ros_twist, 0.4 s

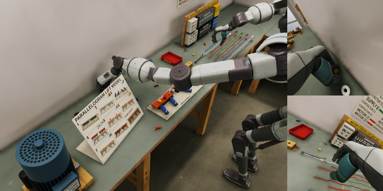R 582 -332 154, 0 1 -100, 97 -22 0, 39, tips 21 28 153, 34 87 155, 9 88 154. L 1012 550 20, 25 -8 -97, -29 -96 0, 16, tips 22 -33 153, 23 -84 155, 8 -54 93. Base. Camera -4 1363 1085, 47 -58 -67, -78 -63 0

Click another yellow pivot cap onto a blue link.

right_twist: {linear: {x: 0.000, y: 0.000, z: 0.000}, angular: {x: 0.00, y: 0.00, z: 0.00}}
right_gripper: {position: 0.039}
right_thumb: {thumb_x: 0.000, thumb_y: 0.000, thumb_z: 0.000}
right_index: {index_x: 0.000, index_y: 0.000, index_z: 0.000}
right_middle: {middle_x: 0.000, middle_y: 0.000, middle_z: 0.000}
left_twist: {linear: {x: 0.000, y: 0.000, z: 0.000}, angular: {x: 0.00, y: 0.00, z: 0.00}}
left_gripper: {position: 0.006}
left_thumb: {thumb_x: 0.000, thumb_y: -0.010, thumb_z: 0.001}
left_index: {index_x: 0.002, index_y: 0.018, index_z: 0.000}
left_middle: {middle_x: 0.000, middle_y: 0.000, middle_z: 0.000}
cmd_vel: {linear: {x: 0.000, y: 0.000}, angular: {z: 0.000}}
